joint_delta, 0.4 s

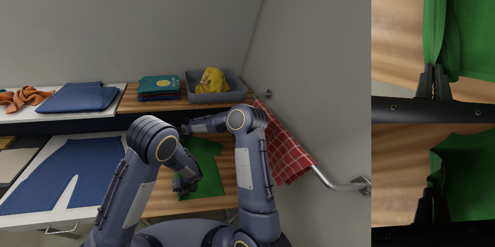R joints -12 56 5 84 -31 22 41, 610 -3 882, 37 29 -88, 0 -95 -31, 3. L joints -49 61 -8 112 -31 37 73, 312 1 814, 0 27 -96, 0 -96 -27, 2. Torso joints 534. Base. Head -5 43. Camera 56 -7 1552, 72 -6 -69, -8 -100 0

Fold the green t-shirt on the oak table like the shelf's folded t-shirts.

R629480573537513469408498 L478533510447517562505498 B500500500 E501500
